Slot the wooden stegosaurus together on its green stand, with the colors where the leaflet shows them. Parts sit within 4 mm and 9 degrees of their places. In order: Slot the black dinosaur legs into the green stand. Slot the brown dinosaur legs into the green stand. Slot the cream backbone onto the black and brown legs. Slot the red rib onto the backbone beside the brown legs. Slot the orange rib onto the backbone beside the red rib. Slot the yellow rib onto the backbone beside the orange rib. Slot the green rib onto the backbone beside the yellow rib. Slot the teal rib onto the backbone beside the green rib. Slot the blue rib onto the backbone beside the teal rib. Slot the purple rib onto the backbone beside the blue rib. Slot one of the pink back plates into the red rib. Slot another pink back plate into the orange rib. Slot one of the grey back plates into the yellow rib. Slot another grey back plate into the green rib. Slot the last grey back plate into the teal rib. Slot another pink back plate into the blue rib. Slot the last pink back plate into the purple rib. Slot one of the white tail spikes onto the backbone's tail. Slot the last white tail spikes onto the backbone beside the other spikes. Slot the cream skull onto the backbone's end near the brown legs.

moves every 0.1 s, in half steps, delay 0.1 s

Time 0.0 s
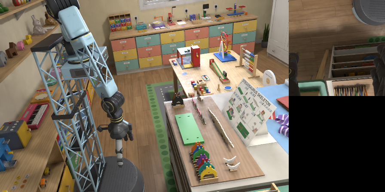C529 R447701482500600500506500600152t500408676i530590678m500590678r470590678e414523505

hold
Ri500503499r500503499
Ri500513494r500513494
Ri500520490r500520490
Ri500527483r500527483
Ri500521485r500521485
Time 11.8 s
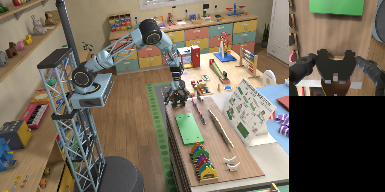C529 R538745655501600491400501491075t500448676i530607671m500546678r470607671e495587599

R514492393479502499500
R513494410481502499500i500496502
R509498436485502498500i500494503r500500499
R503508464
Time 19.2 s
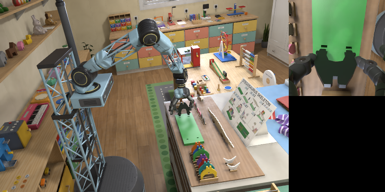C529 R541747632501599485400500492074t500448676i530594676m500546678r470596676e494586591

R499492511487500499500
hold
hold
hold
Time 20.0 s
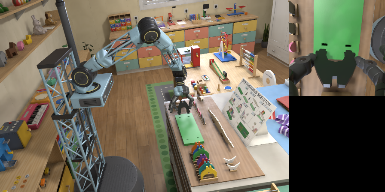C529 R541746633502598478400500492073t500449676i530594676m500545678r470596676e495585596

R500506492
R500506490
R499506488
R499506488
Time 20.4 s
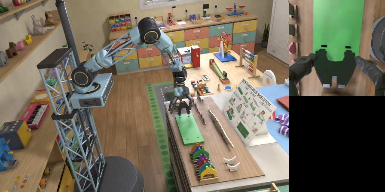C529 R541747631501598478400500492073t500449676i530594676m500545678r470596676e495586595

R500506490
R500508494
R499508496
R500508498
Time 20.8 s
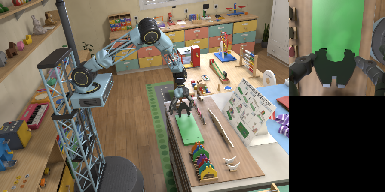C529 R541748630501598478400500492072t500449676i530594676m500545678r470596676e495586595

R500508500
R499504504
R500502508502500500500
R499500504506500499500
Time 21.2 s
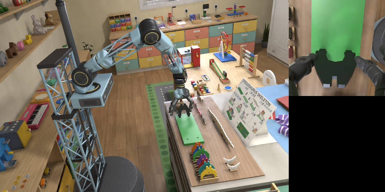C529 R541750630501598478400500492073t500448676i530594676m500545678r470596676e496587595

R499500496513500501500
R500500490517500502500
R500502485521500501500
R501504487521500501500
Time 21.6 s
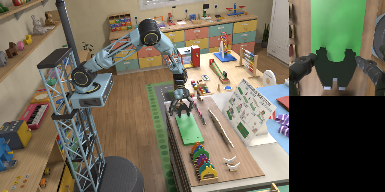C529 R541750629501599486400500492074t500448676i530594676m500546678r470596676e495587587

R500506485519500501500
R501508487517500502500
R501508487515500502500
R500508492511500501500
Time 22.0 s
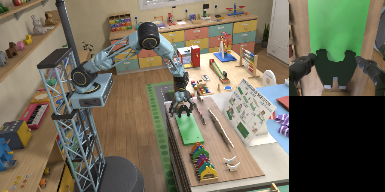C529 R541751627500600499400500492075t500447676i530594676m500546678r470596676e493590575

R499510496506500500500
R500510500
hold
R500502498
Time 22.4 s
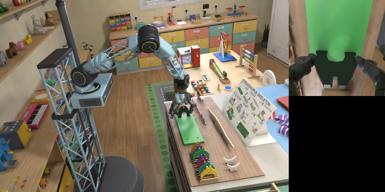C529 R541752627500600502400500492075t500447676i530594676m500546678r470596676e493591573

hold
hold
R500500500
hold
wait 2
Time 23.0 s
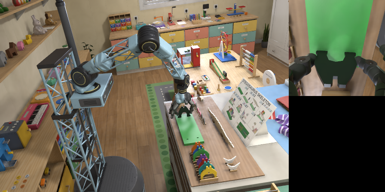C529 R541752627500600502400500492075t500447676i530594676m500546678r470596676e493591572

R500500500
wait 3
Rt500520497m500472494r500499500
Rt500509499m500487498
Rt500499500m500500501r500501500
Rm500500501r500501500
Rm500501500
Rt500499500
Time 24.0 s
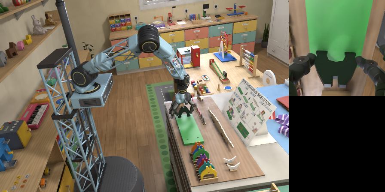C529 R541752627500600502400500492080t500445676i530594676m500549679r470596676e493591572

Rt500497500i500504498m500502499r500503498
Rt500495501m500503500
Rt500495501m500503500
Rt500493500i500511494m500504500r500512493
Rt500493500i500518490m500507500r500518489
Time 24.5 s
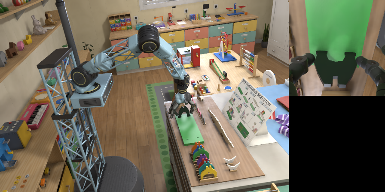C529 R541752627500600502400500492089t500440677i530600673m500552678r470602673e493591573

Rt500493499i500516491m500508500r500519488
Ri500515490r500513490
Ri500510492r500508493
Rt500501500i500508494r500504496
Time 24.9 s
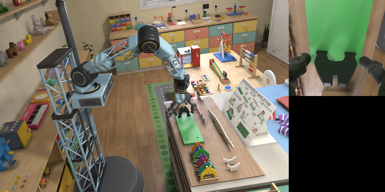C529 R541752627500600502400500492103t500433676i530620661m500559678r470619662e493591573

Rr500505496
Rt500502500r500508493
Rt500502500r500505496
Rt500503500
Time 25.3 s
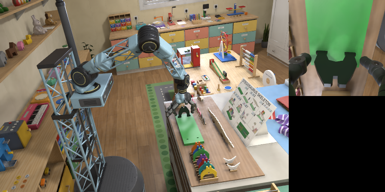C529 R541752627500600502400500492102t500434676i530624657m500559678r470624657e493591573

Rt500503500
hold
hold
R500484500
R498462500
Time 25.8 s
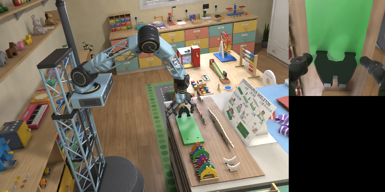C529 R541752627500600502400500492099t500437676i530624657m500559678r470624657e493591572

R497450521
R492456558t500499500
R488470594498500500500
R487480613t500505500i500499501m500491500r500499501
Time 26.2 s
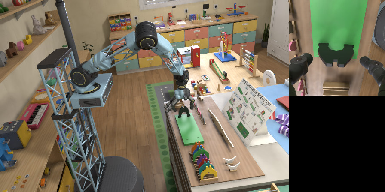C529 R540743634500600503400501492099t500437676i530624657m500560678r470624657e492585578

R487486619498500500500t500502500i500500499m500499500r500500499
R486488619t500506500i500499500m500494500r500499500
R486488619498500500500t500501500i500501499m500503500r500501499
R487486619e511508578
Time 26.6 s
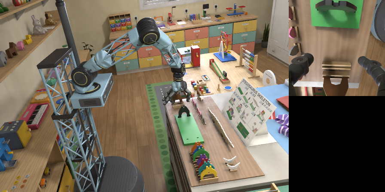C529 R538741657500600501400500492091t500440676i530623658m500555678r470623658e494585595

R487488611t500499500e510510572
R489490596500498500500e507510562
R492498568e506512548
R497508536e505512528
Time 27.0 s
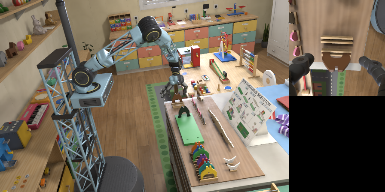C529 R535738678500600500400500491094t500440676i530625657m500558678r470625657e496587608

R499512513500500498500e503510512
Re503506503
hold
hold
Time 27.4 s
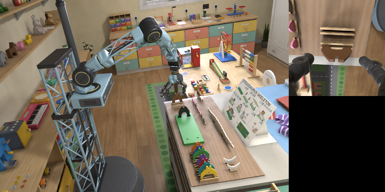C529 R535740681500600499400500491095t500440676i530625657m500558678r470625657e497588610

hold
R500518498
R499538496
R501552496
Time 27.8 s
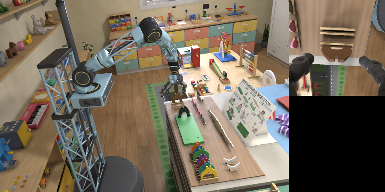C529 R535742681500600500400500491095t500440676i530625657m500558678r470625657e498591610

R501550498
R500538500
R498526500
R500512500
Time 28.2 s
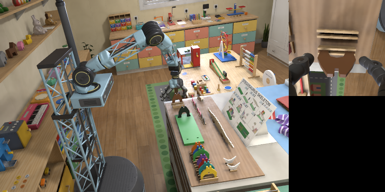C529 R535751681500600500400500491095t500440676i530625657m500558678r470625657e500596612

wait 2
Rt500502500m500499500
Rt500505500m500496500
hold
Rm500496500
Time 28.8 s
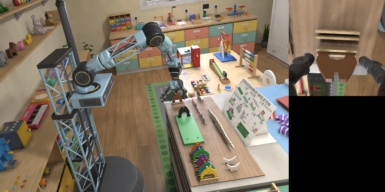C529 R535752681500600500400500491090t500442676i530625657m500556678r470625657e500596613

Rm500495500
Rt500502500m500495500
Rt500503500m500495500
Rt500504500m500495500
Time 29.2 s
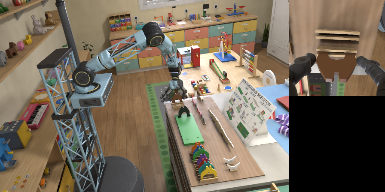C529 R535752681500600500400500491082t500445676i530625657m500550678r470625657e500596613

Rt500504500m500495500
Rt500500499m500499500
Rt500507499i500497503m500488498r500497503
Rt500515499i500493506m500477496r500493506
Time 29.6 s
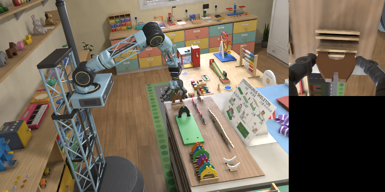C529 R535752681500600500400500491078t500447676i530624657m500548678r470624657e500596613

R500496500t500521497i500493506m500469493r500493506
R500480500i500492506r500492506
R500458498t500522497i500492506m500468493r500492506
R499438496i500492506r500492506
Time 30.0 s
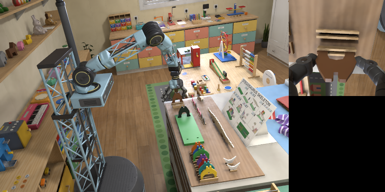C529 R535749681501600500400501491075t500448676i530615665m500546678r470615665e499593612

R499426494i500492505r500492505
R502412483i500492505r500492505
R503402464499500502500i500493504r500493504
R505410437496500501500i500492504r500492504
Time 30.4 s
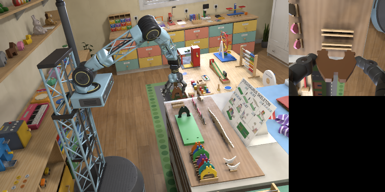C529 R536732677501600500400501491075t500448676i530605671m500546678r470605671e493582605

R508430416494500501500
R510458401492500502500i500494503r500494503
R511478390492502502500i500494502r500494503
R511494386492502500500e481484441
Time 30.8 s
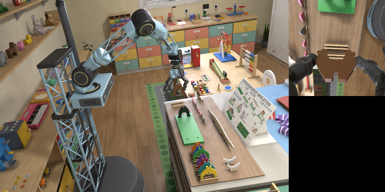C529 R537721658500600495400500491075t500448676i530597675m500546678r470597675e487573594

R511500386492500500500e483488442
R511504386492500500500
R513504386492502500500
R511502386492502500500
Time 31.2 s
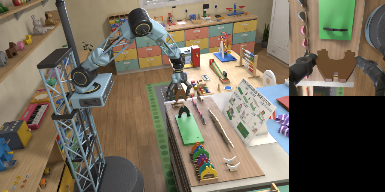C529 R539722635501600490400500492075t500448676i530594676m500547678r470595677e483570583

R511502386492500500500
R511504386492500500500
R513504386491502498500
R512504386491502498500
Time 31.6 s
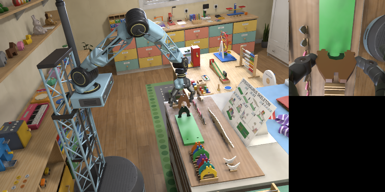C529 R542723612501599485400500492075t500448676i530594676m500546678r470595677e479568574

R511502386492500500500e482500453
R510502384492500500500
R511504386492500500500
R511508388491500498500
